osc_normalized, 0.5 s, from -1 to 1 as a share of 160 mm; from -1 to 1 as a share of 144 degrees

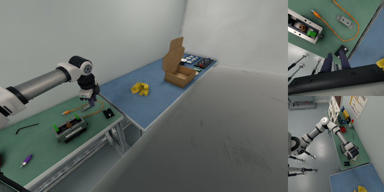R 717 -215 141, 18 -2 -98, 63 -77 13, 24. Base. Camera 225 -65 539, 50 -59 -64, -76 -65 0

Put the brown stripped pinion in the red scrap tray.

[0.090, 0.498, -0.001, 0.025, -0.042, -0.129, 0.56, 0.000, 0.000, 0.000]
